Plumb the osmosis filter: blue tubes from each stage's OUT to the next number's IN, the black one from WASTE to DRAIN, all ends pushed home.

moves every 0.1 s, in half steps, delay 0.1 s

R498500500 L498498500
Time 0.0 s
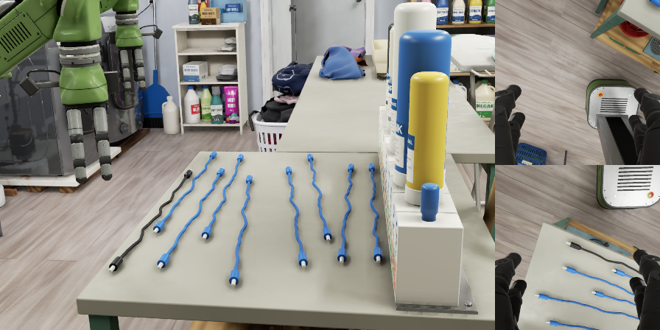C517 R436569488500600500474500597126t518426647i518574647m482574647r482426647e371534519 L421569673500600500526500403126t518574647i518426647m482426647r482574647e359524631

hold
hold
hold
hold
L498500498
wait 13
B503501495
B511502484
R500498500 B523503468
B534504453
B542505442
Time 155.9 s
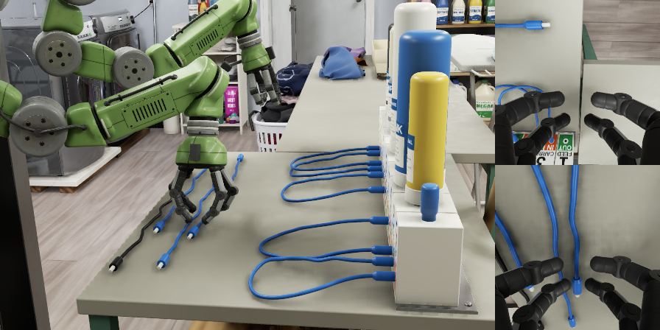C517 R474611528493596473598501478026t518479630i518521630m482516647r482483647e404564526 L512582650529596495517500598026t518521631i518479630m482484646r482516646e428553628

R498508500
hold
hold
Rm500490499r500511499
Rm500478490r500522490
Rm500481490r500520490
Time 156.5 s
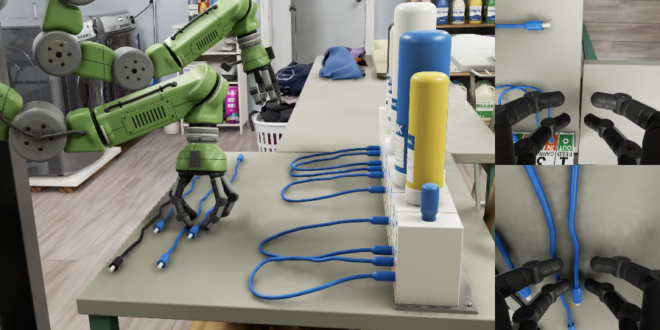C517 R474613528494596473598500478026t518479630i518521630m482515646r482485646e404565526 L512582650529596495517500598026t518521631i518479630m482484646r482516646e428554628

R498500498m500485491r500516491
Rm500485492
Rm500484492
Rm500483491
Rm500482491
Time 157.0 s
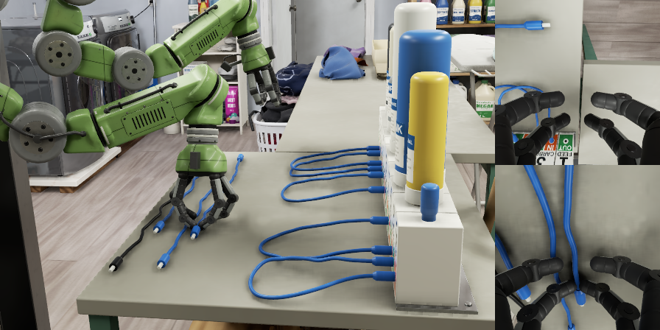C517 R474613528494596473598500478027t518478630i518521630m482509644r482491644e404566525 L512582650529596495517500598026t518521631i518479630m482484646r482516646e428554628

hold
Rm500482490
hold
Rm500481490
R498498498
R498486498500498500500
R498468498500496500500
R504442496500488500500
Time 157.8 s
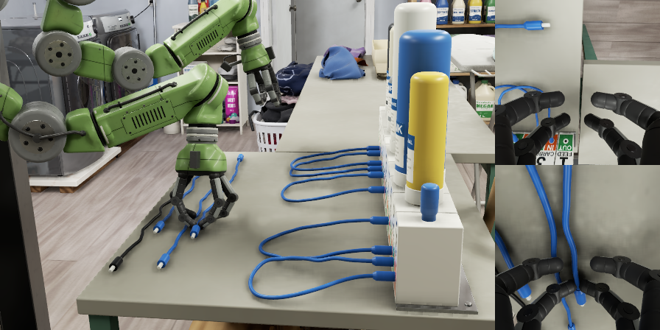C517 R473612528494596473598500479026t518479630i518521630m482509644r482491644e404565525 L512582650529596495517500598026t518521631i518479630m482484646r482516646e428554628

R511424491500476500500
R532438475500462500500e514458499
R552466460500450500500e524474496 Le502502500
R565488451500444500500
R567502449500442500500
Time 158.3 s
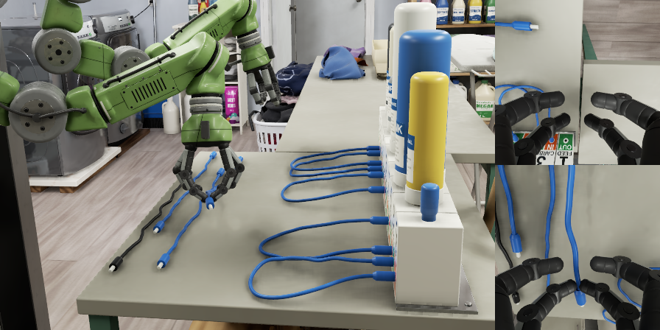C517 R481598523502596473600500506026t518479630i518521630m482509644r482491644e406556525 L512582650529596495517500598026t518521631i518479630m482484646r482516646e428553628

R569502447500442498500
R569504447500444498500
R569504445500444498500
R569504445500442498500
R571504445500442498500
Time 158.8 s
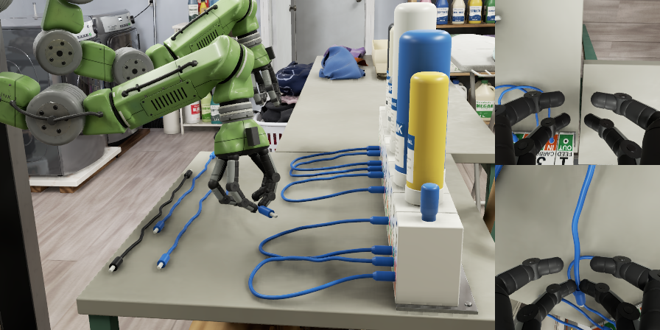C517 R500599509515596477583501556026t518479630i518521630m482509644r482491644e416557522 L512582650529596495517500598026t518521631i518479630m482484646r482516646e428554628

R573504442500442498500
R573508442500442498500
R573512444500444498500
R568522455500452498500
R557532466502462498500
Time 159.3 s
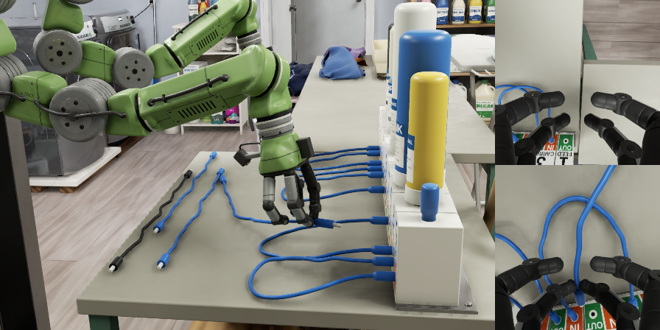C517 R520601495524596488542501591026t518479630i518521630m482509644r482491644e430554514 L512582650529596495517500598026t518521631i518479630m482484646r482516646e428554628

R542528480502476498500
R529516489500488496500
R516506496
hold
R498498500
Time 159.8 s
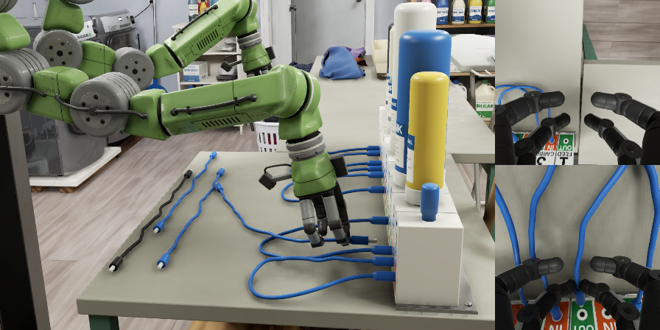C517 R532607490527596493523500597026t518479630i518521630m482509644r482491644e439551510 L512582650529596495517500598026t518521631i518479630m482484646r482516646e428554628

hold
hold
R504496500
R508494499500502500500
R512492497
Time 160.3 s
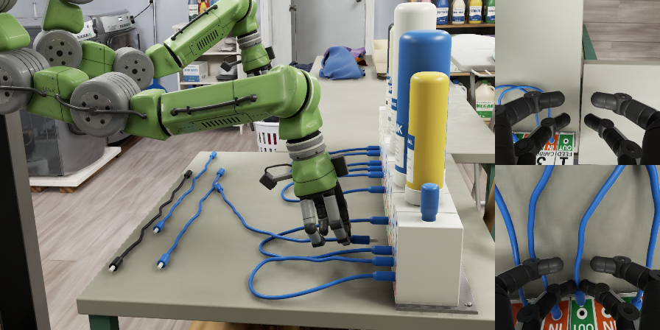C517 R532607490527596493523500597026t518479630i518521630m482509644r482491644e439551510 L512582650529596495517500598026t518521631i518479630m482484646r482516646e428554628

R514492497500502500500
R512496497500502500500
R508500499
R508502499
R508502497
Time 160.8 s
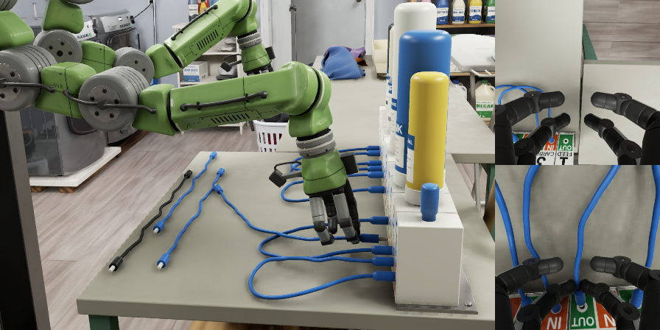C517 R536606489527596493525500597026t518479630i518521630m482509644r482491644e443549509 L512582650529596495517500598026t518521631i518479630m482484646r482516646e428554628

R508500497
R508498497
R504498500
hold
hold
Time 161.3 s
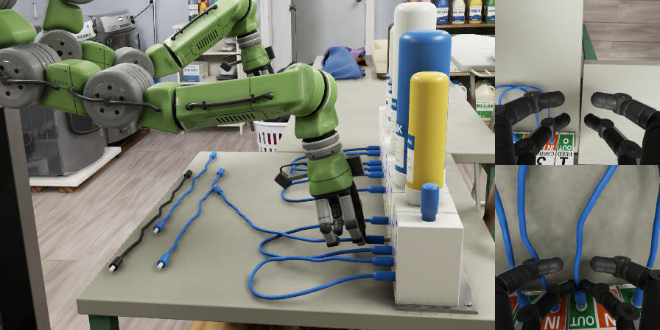C517 R538606489526596493525500597026t518479630i518521630m482509644r482491644e445547509 L512582650529596495517500598026t518521631i518479630m482484646r482516646e428554628

hold
R510496497
R518494496
R525494493r500516492
R527496493
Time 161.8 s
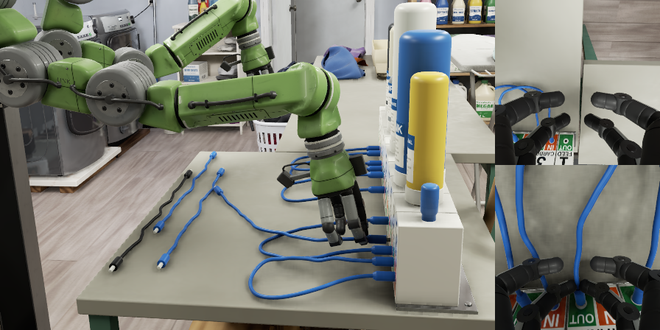C517 R539606489526596493525500597026t518479630i518521630m482509644r482491644e447546508 L512582650529596495517500598026t518521631i518479630m482484646r482516646e428554628

R531492493r500517491
R535488492
Rr500518491
hold
R517492492
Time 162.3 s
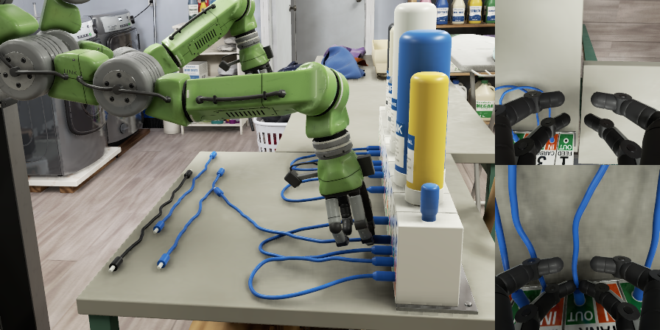C517 R541607488525597493526500597026t518479630i518521630m482508643r482490643e451543508 L511582650529595495518500598026t518521631i518479630m482484646r482516646e428554628

R511492493
R504494496
R500494498
R500494498
hold
